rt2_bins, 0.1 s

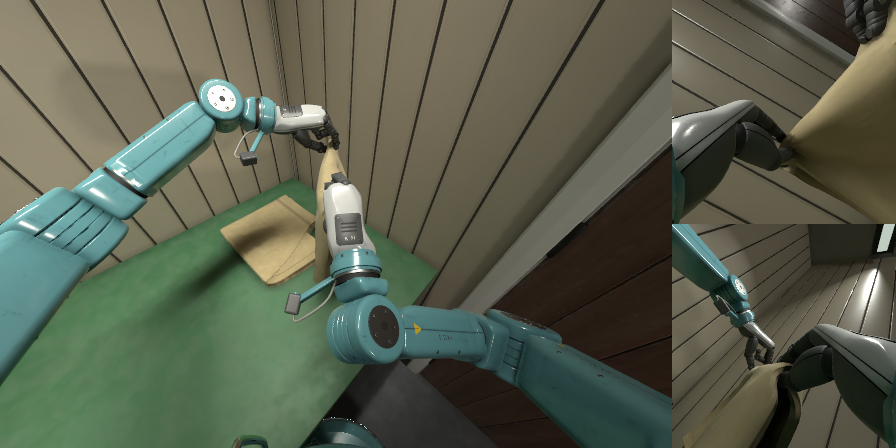R 462 2 326, 93 9 -37, 36 3 93, 1, tips 16 36 126, 21 52 126, 9 53 127. L 633 13 326, 37 -47 -80, -6 85 -53, 0, tips 16 -41 123, 16 -58 125, 6 -45 63. Base. Head 0 45. Camera 150 0 563, 71 0 -71, 0 -100 0

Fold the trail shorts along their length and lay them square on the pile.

0 131 128 128 128 130 131 255 128 128 128 128 128 128 128 128 128 131 130 128 125 128 131 255 128 128 128 128 128 128 128 128 128 128 128 128 128 128
